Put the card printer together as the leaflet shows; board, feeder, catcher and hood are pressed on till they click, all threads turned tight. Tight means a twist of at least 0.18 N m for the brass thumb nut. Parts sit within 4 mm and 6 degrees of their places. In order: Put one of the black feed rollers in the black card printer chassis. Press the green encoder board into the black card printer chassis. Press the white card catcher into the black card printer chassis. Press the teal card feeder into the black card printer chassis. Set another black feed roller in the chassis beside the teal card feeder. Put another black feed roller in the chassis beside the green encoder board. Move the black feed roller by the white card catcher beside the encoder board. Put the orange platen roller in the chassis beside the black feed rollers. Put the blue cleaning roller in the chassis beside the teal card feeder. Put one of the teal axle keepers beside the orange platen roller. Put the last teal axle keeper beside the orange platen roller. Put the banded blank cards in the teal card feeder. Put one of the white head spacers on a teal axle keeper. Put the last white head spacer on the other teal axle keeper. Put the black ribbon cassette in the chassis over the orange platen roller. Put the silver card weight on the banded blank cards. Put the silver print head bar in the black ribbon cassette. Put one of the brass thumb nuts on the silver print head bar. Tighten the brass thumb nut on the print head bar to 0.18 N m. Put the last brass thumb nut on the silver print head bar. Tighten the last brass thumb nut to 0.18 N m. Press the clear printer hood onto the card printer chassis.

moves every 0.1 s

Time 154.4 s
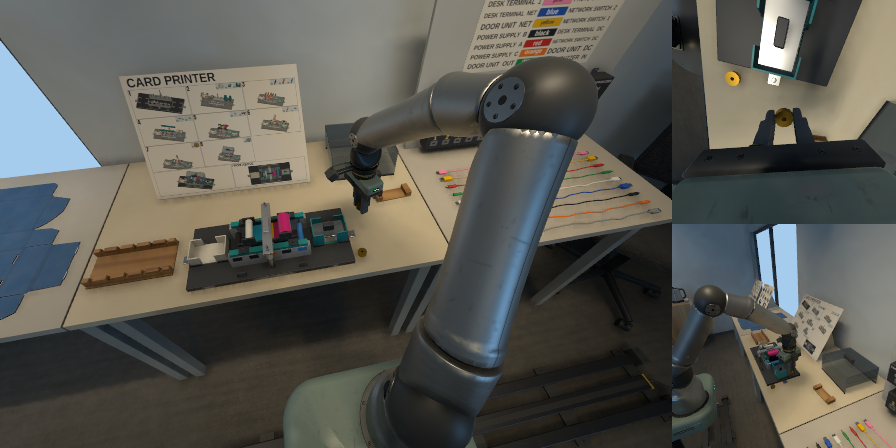C551 R513647387500600500443500582025e552539320 E489550

R437489499500464501500
R437488499500465500500
R437488499500465500500
R438488499500464500500
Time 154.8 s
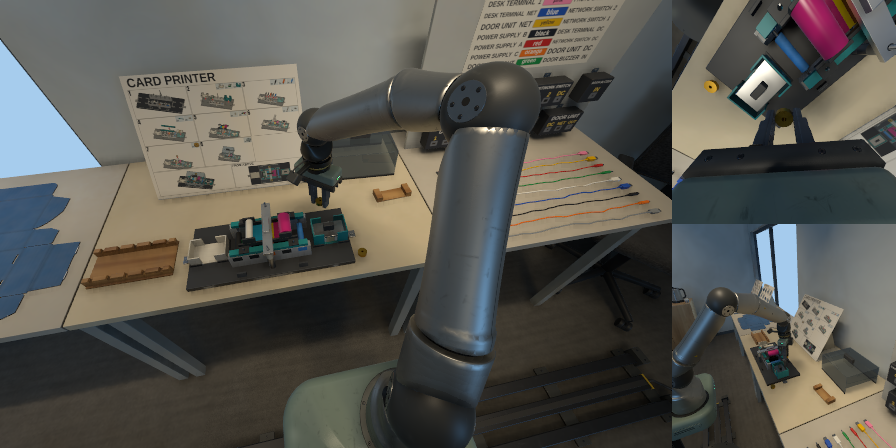C551 R489643386500600500411500546025e543542327 E489550

R438489499500464500500
R438489499500465500500
R441489499500467500500
R447490499500470501500
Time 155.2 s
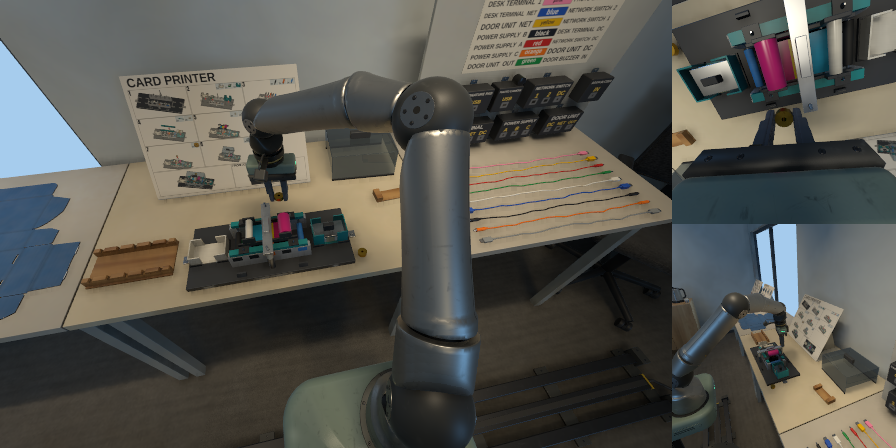C551 R459637385500600500401500488025e531550335 E489550

R463497500500479501500
R481504500500489500500
R493504500
hold
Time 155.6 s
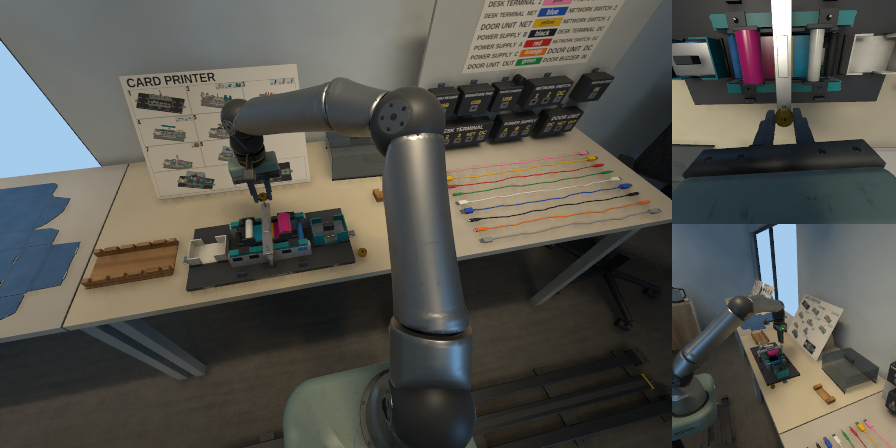C551 R451638385500600500404500473025e525554339 E489550

R500500500500500501500
hold
R500500500500500500500
R500503500
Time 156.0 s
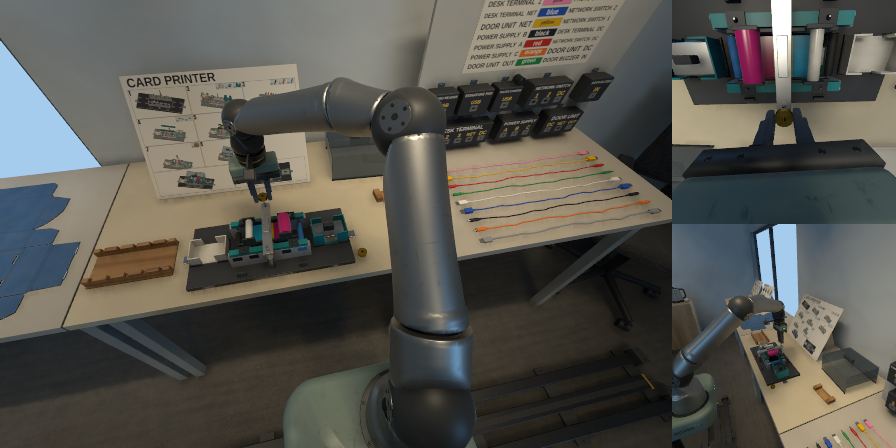C551 R451638385500600500404500473025e525554339 E489550

R500505500
R500507500
R500507500
R500506500
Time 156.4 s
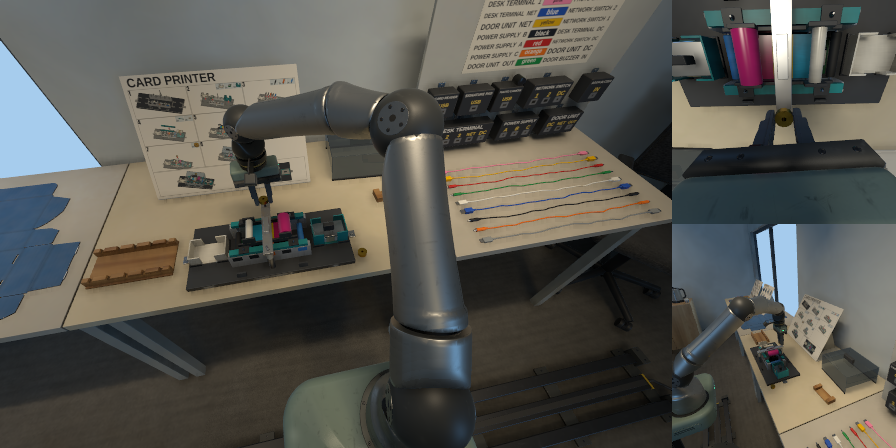C551 R451641385500600500404500473025e525555340 E489550

R500506500
R500506500
R500505500e502504504
R500503500
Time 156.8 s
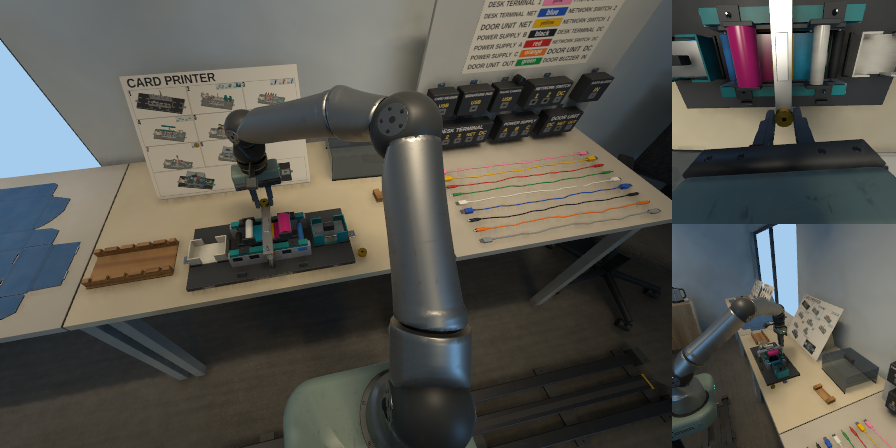C551 R451643385500600500404500473025e525557341 E489550

hold
hold
R500501500500522500500
R500501500500544500500
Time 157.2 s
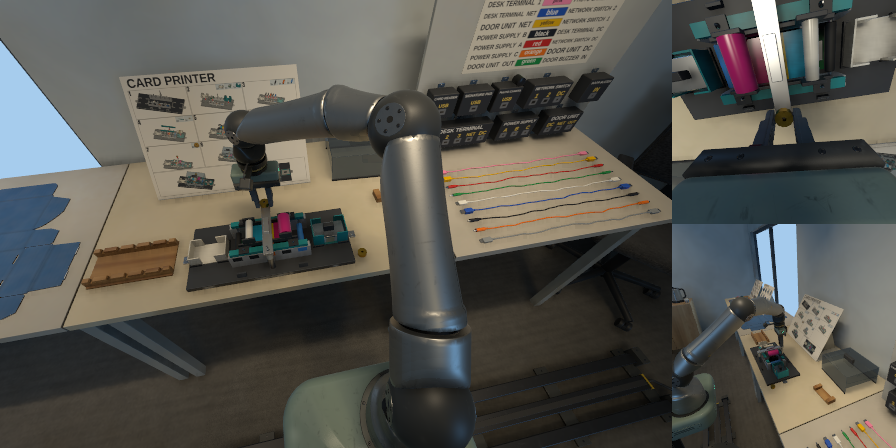C551 R451643385500600500400500496025e524556340 E489550

R500501500500551500500
R500501500500551500500
R500501500500550500500
R500501500500551500500
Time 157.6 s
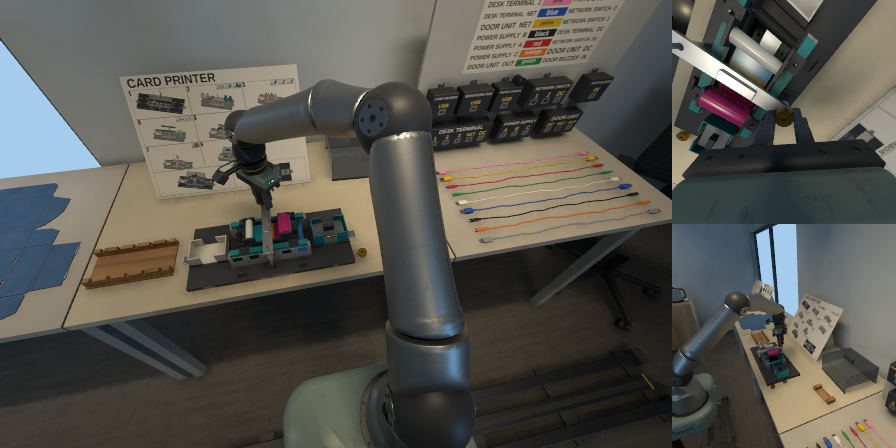C551 R450643385500600500426500568025e519552336 E489550

R500501500500551500500
R500500500500551500500
R500500500500551500500e491494492
R500500500500551500500
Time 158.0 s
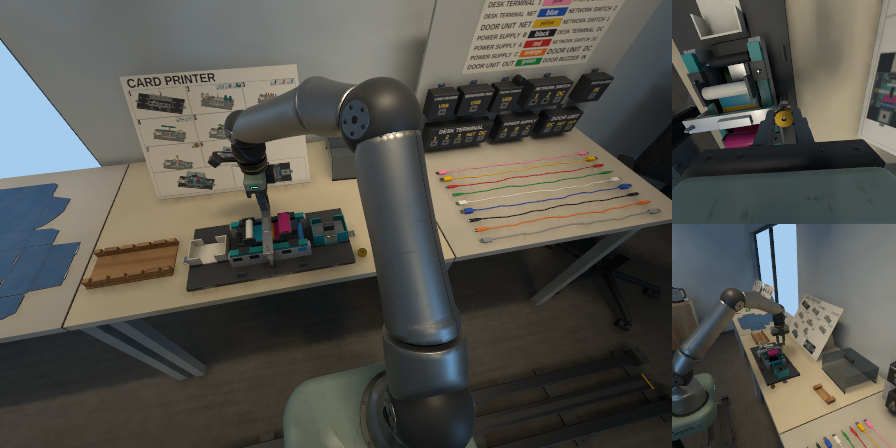C551 R450644385500600500496500600025e514548331 E489550

R500500500500551500500
R500500500500551500500
R500500500500551500500
R500500500500551500500
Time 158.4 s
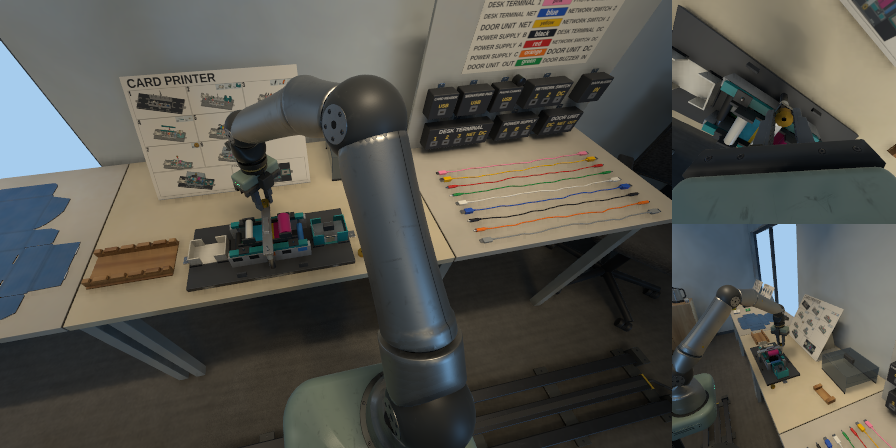C551 R451644385500600500568500573025e509546327 E489550

R500500500500551500500
R500500499500551500500
R500500499500551500500
R500500499500551500500
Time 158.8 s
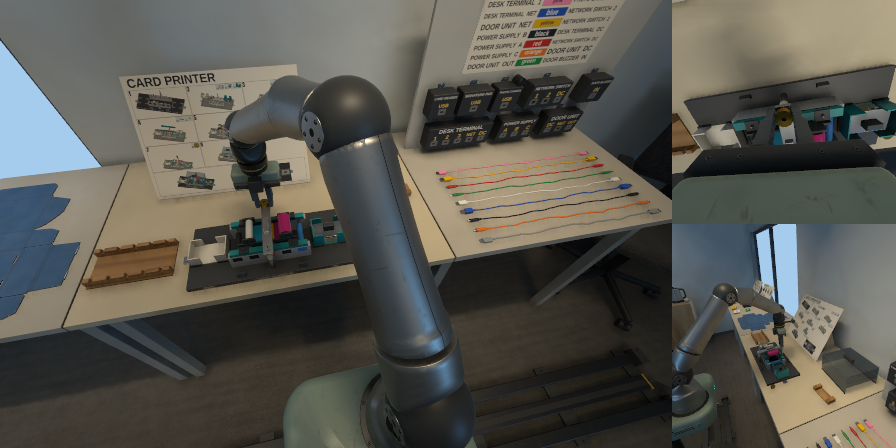C551 R451644385500600500600500503025e503545323 E489550

R500500499500551500500
R500500499500550500500
R500500499500550500500e492499494
R500500499500551500500
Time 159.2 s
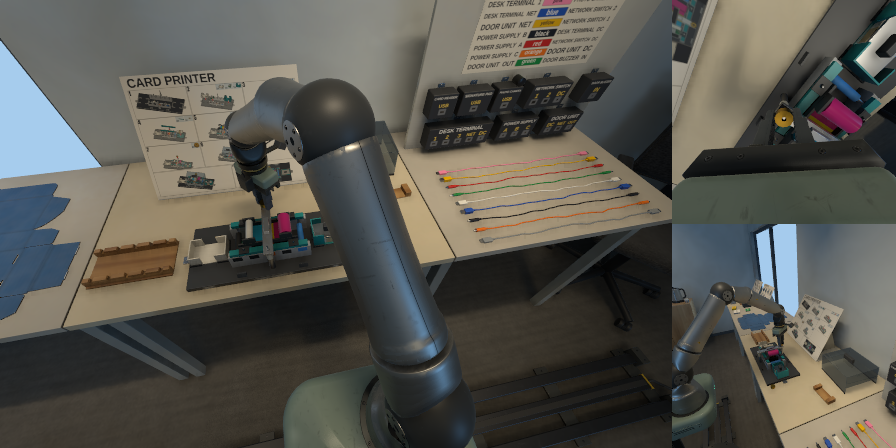C551 R451644385500600500573500432025e499544320 E489550

R500500500500551500500
R500500500500551500500
R500500500500551500500
R500500500500551500500
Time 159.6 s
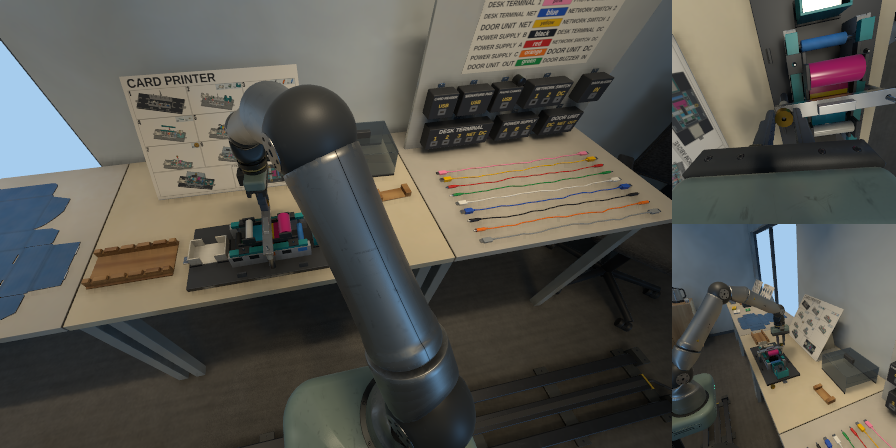C551 R451644385500600500503500400025e494544316 E489550

R500500500500551500500
R500500500500547500500
R500500500500529500500
hold
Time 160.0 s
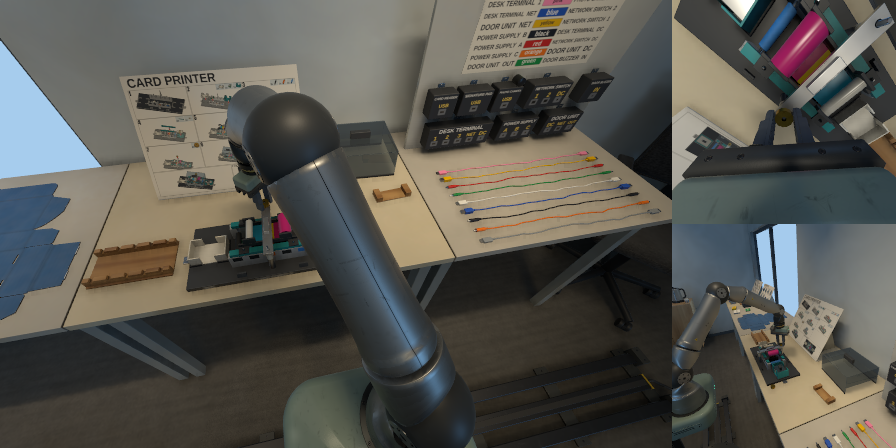C551 R451644385500600500450500414025e489544313 E489550

hold
hold
R500500500500500500510
R500500500500500500508
hold
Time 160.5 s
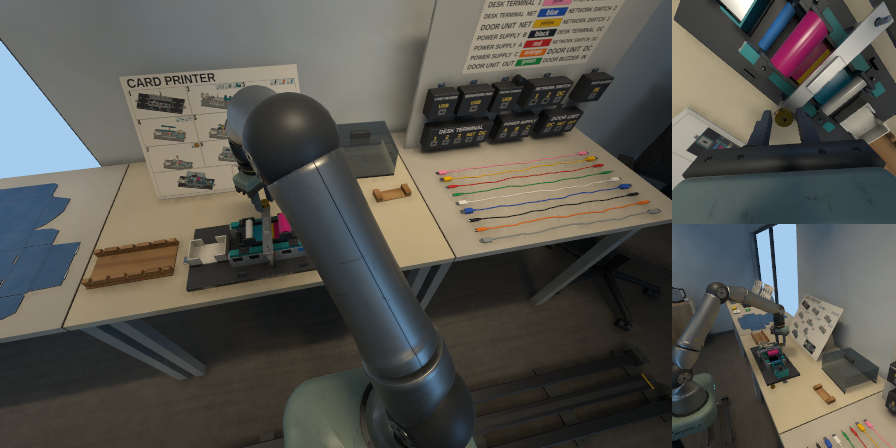C551 R451644385500600500450500414033e489544313 E489550

hold
R500500500500488500500
R500500500500468500500
R500500500500454500500
